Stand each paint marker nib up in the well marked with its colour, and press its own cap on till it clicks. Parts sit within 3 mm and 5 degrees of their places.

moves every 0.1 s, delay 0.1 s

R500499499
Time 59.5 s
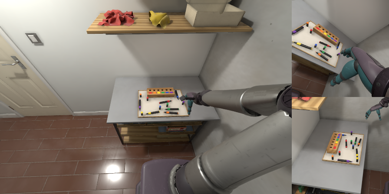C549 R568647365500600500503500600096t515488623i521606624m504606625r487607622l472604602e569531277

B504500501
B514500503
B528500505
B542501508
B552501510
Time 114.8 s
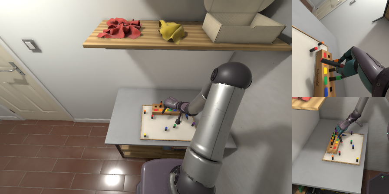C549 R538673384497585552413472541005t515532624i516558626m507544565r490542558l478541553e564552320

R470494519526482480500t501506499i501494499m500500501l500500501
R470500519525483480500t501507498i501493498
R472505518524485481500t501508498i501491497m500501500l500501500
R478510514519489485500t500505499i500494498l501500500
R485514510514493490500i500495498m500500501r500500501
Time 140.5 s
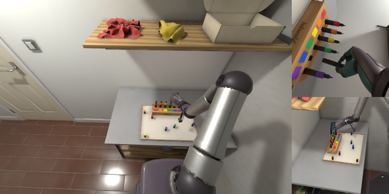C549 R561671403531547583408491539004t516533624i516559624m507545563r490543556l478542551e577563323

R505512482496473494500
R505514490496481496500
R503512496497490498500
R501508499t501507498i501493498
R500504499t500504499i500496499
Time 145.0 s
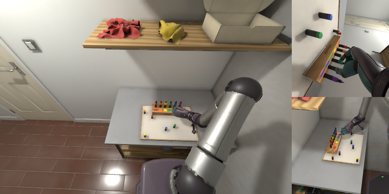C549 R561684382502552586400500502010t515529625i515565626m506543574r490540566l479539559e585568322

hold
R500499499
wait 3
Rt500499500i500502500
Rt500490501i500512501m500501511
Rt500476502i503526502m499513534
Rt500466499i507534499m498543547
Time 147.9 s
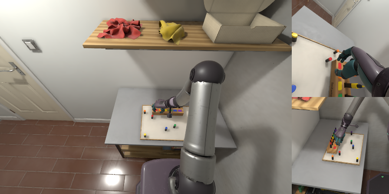C549 R522685379498599510409494541028t515525624i524567625m506568625r490540566l479539559e550556326

R477510498492511499500i500501500
R488510498
R495507499499502500500r500500499
hold
R501501499
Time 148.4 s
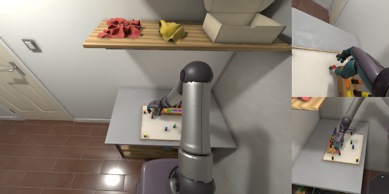C549 R513689378500600500415500552027t515526625i524568625m506568625r490540566l479539559e543557329

hold
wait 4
R502499499
hold
hold
hold
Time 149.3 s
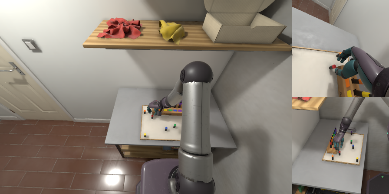C549 R514689378500600500415500552027t515526625i524568625m506568625r490540566l479539559e543558329

R501509499
R501519499
R501525499
R500524499
R500518499
R500512498t500503500i500497501m500497500
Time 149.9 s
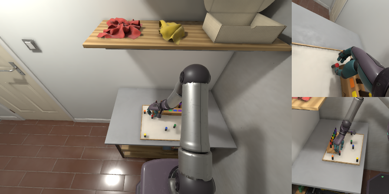C549 R514696378500600500415500552027t515526625i524568625m506568625r490540566l479539559e545563333

R500507499t500505499i500499500m500498499
Rt500503500i500497500m500497500
R501501499t500505499m500498499
R501500499t500499500i500501500m500501500
Rt500499500i500499500m501500500
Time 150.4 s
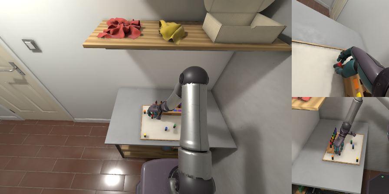C549 R514700378500600500415500552019t515531624i524565625m506565625r490540566l479539559e545567335

Rt500503500i500495500m500497500
Rt500504500i500495500m500496500
Ri500495500m500496500
Rt500503500i500495500m500496500
Rt500503500i500495500m500496500
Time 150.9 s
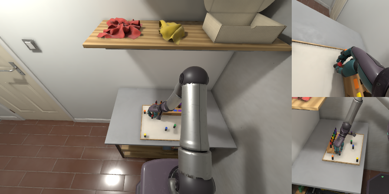C549 R514700378500600500415500552013t515533624i524560625m506561625r490540566l479539559e546567335

Rt500499500i500499500m500496500
Rt500503499i499498499m500499500
Rt501509497i499496498m500498498r500500498l500500498
R501498499t501512496i499495498m500498498r500500497l501500497
R501491499t501510497m500497498r500500497
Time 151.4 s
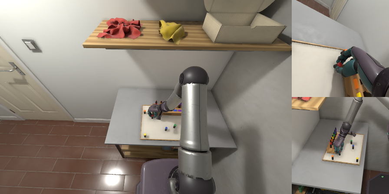C549 R514700378500600500415500552010t515534624i524558625m506559625r490540565l479539558e546567335

R501481500m500496499r500500497l501501497
R503466505r500500497
R505454512t501509498r500500497l500500498
R508446521i499495499m499495498r500500497l500500498
R511443527l500500498
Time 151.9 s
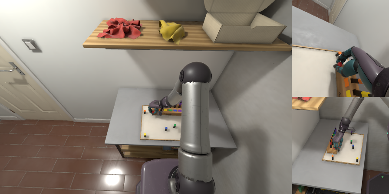C549 R515687381500600500415500552009t515535624i524558625m507559625r490540560l479540554e543559330

R513443531i499494498r500501497l500501498
R514446533
R513455531
R511466526t501510497r499501499l500501499
R508484517
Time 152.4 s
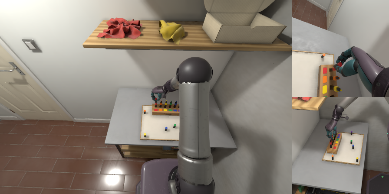C549 R520664395500600500415500552008t515535624i524557625m506559625r490541557l479541552e537550322

R505498508
R502505502t502511497r500502499
Rt502511496
hold
Rt501511496m500495497
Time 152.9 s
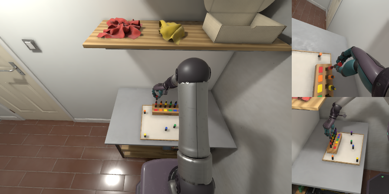C549 R522663398500600500415500552008t515535624i524557625m506559625r490543556l478542551e537551323

Ri498494498
Rt501514495i498493497m500493497
R500501498t502515495i498492497
R500503497t502516495
R500507497
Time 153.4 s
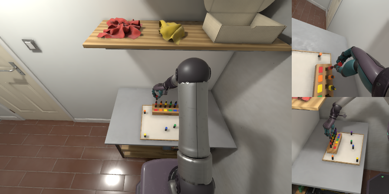C549 R522663398500600500415500552008t515535624i524557625m506559625r490543556l478542551e537551323

R501511498m500492497e506506506
R501514499
R501514499
R500513499
R500511499
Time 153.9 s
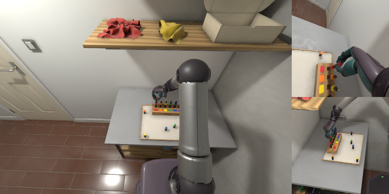C549 R521669398500600500415500552008t515536624i524557625m506559625r490543556l478542551e538554326

R500510499
R501509499
R501507499
R501505499
hold
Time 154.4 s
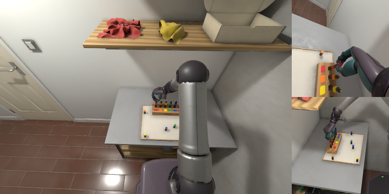C549 R521673398500600500415500552008t515536624i524557625m506559625r490543556l478542551e539556328

hold
R501500498
R501495498
R501493498
R501491499
hold
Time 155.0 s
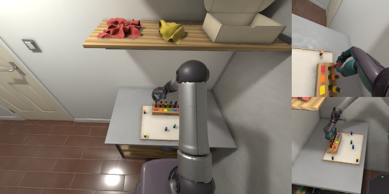C549 R521672398500600500415500552008t515535624i524557625m506559625r490543556l478542551e539556327

hold
hold
hold
R501503498
R501506498
hold
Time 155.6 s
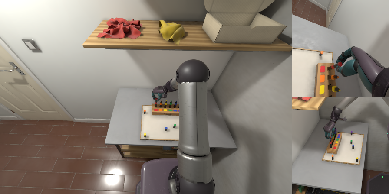C549 R521671398500600500415500552008t515535624i524557625m506559625r490543556l478542551e538555327

R500502499t501512496i499494498m500493497
Rt500504499i500498499m500498499
Rt500499500i500501500m500501500
Rt500497500i500503500m500503500
Rt500496500i500505500m500505500
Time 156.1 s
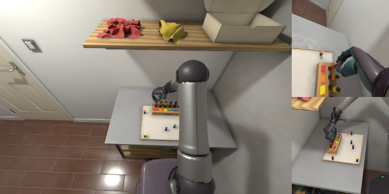C549 R521672398500600500415500552010t515534624i524558625m506560625r490543556l478542551e539556327

hold
Ri500504500m500502500r500499502l500499501
Rt500499500r500498504l500499503
R501498499t500499500r500497505l500499503
R501490499i499501500r500499506l501499506
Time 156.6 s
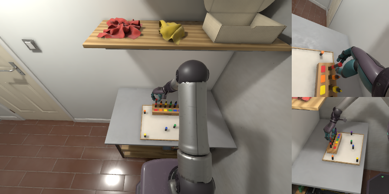C549 R521672398500600500415500552019t515530624i524564625m506564625r490542558l478541552e538556327

R499481498t500499500r500500504
R488471495r500501503l501499504
R475470490t500496500i500503500m500504500r500500502l500500502
R461490486l500500501
R453516483r500499501e487502500
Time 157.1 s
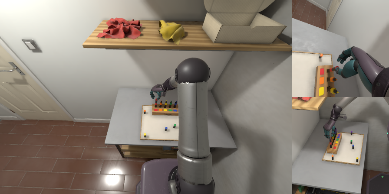C549 R517664397500600500415500552022t515529624i523565625m506565625r490541564l479539559e535551322

R455541484i500501500r500499501
R464552487
R476552490
R487545493
R495532496
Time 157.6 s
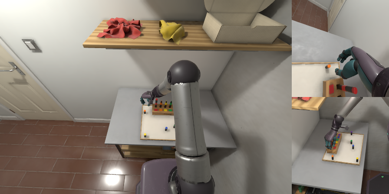C549 R500679391500600499415500552027t515526624i524568625m506568625r490540566l479539559e531556327

R499521498
R500510499
hold
hold
hold
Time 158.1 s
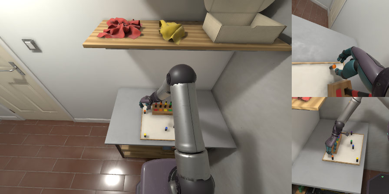C549 R498689390500600500415500552027t515526624i524568625m506568625r490540566l479539559e532563332

R501509499
R501518499
R501524499
R500523499
R500518499
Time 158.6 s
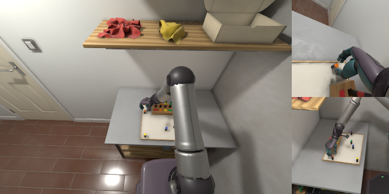C549 R498695390500600500415500552027t515526624i524568625m506568625r490540566l479539559e533567335

R501512499t500503500i500497500m500496500
R501506499t501504500i500499500m500498500
R501503499t500504500i500497500m500496500
Rt500504500i500496500m500495500
hold
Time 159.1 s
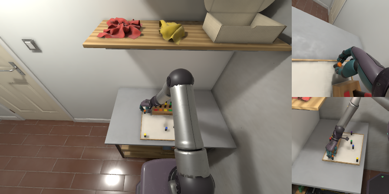C549 R498700390500600500415500552020t515530624i524565625m506565625r490540566l479539559e534571337

Rt500503500i500496500m500495500
Rt500503500i500496500m500495500
Rt500503500i500496500m500495500
Rt500499500i500495500m500500499
Ri500495500m500501499
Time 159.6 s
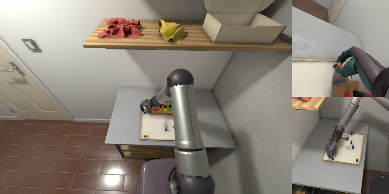C549 R498700390500600500415500552012t515532625i524559625m507558626r490540566l479539559e534571337

Rt500504499i500499499m500497499
Rt501511498i499499499m500494499r500501498l500500499
R501498499t501511497r500500497l501500497
R501490499t501510497i499497499r500500497
R502478499i499495498m499494497r500500497l501501497e500485492
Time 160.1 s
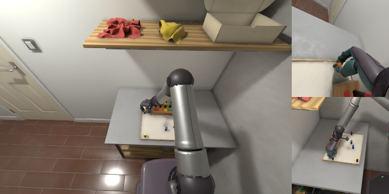C549 R498700390500600500415500552010t516534624i523559625m507558626r490540564l479539557e534571337

R505460500500501501500r500500497
R509445501500503501500r500500497l500500498
R516434503500506502500i500496499r500500497l500500498
R524430504499509502500t500510497l500500498
R535431507499511502500t500512497m500494498r500501497l500501498
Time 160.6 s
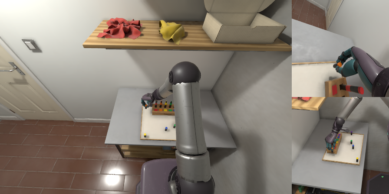C549 R502679391498600500417498556009t516534624i524558625m506557625r490540559l479540554e533558329

R544437509499511501500t500513496i499495498m500493497l500501498
R555451512500511499500t500513496i498494498
R561468513500511498500r499501499l500501499e513489488
R554492511500509498500m499492496e516500501
R541511508500506498500r500502499
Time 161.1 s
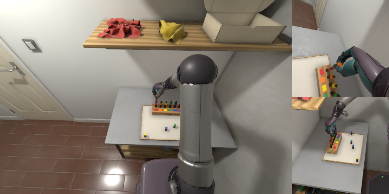C549 R524656396499600500428499570009t515534624i523558625m506558625r490541556l478542551e535545316

R523520504
R510518502
R503510500
R501504499
hold
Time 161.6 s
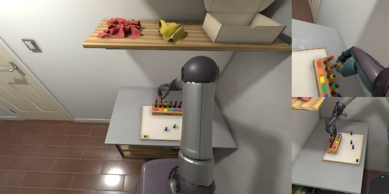C549 R532663398500600500431500572008t515534624i523558625m506557625r490543556l478542551e540548320

hold
hold
R499501498t501516494i499493497m500491496
R499504498t501517494i499492497
R499508498
R501512498t500514495i499494498m500492496
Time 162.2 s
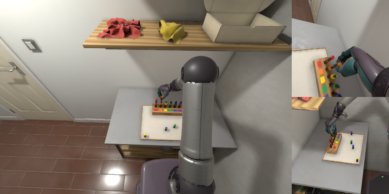C549 R531664398500600500431500572008t515535624i524558625m506557625r490543556l478542551e540548321

R501514498t500511497i499495499m500493497
R501514499
R500512499
R500511499t500513496
R501510499
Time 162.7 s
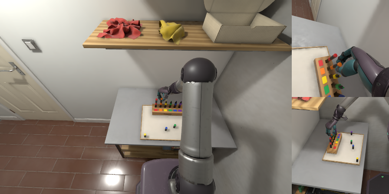C549 R531670398500600500431500572009t515534624i524557625m506557625r490543556l478542551e541551324

R501508499
R501507499
R500505499
Rt501515495i499494498m499492496
Rt501517494i498494497m499491496
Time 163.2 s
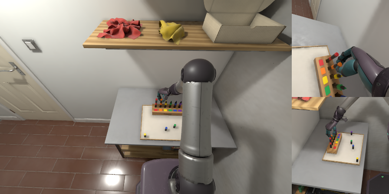C549 R531673398500600501431500572008t515534624i524557625m506557625r490543556l478542551e542553325

R500500498t501518494i498493497
R501496498m500490496
R501493498t501517494
R500491499t501514495i499495498m500491496
R500492499t500511496i499496498m500493496
hold
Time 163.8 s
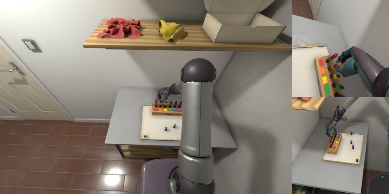C549 R531671398500600500431500572008t515534624i523558625m506557625r490543556l478542551e541552324

Ri499495499
Rt500513496
hold
R501500498t501513496i499495498m499492497
R501503498t501514496
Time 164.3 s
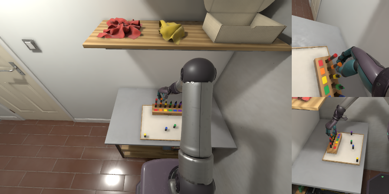C549 R531670398500600500431500572009t515534624i523558625m506557625r490543556l478542551e541552324

R501507499i499494498
Rm500491496
Rt501511497i499496499m500493497
Rt500504499i500499499m500498499
Rt500499500i500501500m500501500
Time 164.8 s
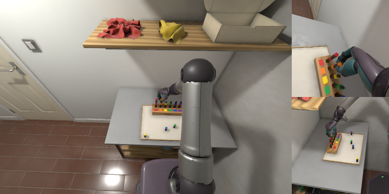C549 R531672398500600500431500572009t515534624i524558625m506557625r490543556l478542551e541553325

Rt500497500i500503500m500503500
Rt500496500i500505500m500505500
hold
Ri500503500m500504500r500499502l500499501
Rr500497503l500500503
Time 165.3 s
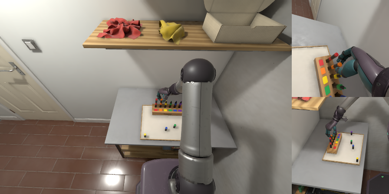C549 R531672398500600500431500572018t515530624i524563625m506562625r490543556l478542551e541553325

R500498499i500501500r500498506l500499504
R500491498r500499504l501497504
R498483494l501498505
R491481480500497500500r500500502
R481485463500494500500t500496500i500504500m500504500l500500502e499479478
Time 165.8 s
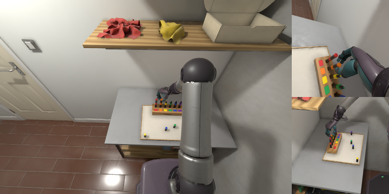C549 R531670397500600500431500572020t515529624i524564625m506564625r490540562l479539557e541551323

R472497449500489500500r500500502l500500502e503481479
R469509441500486500500r500500502l500500501
R467518438499483500500
R468521437499482500500r500500502
R467522438500482501500
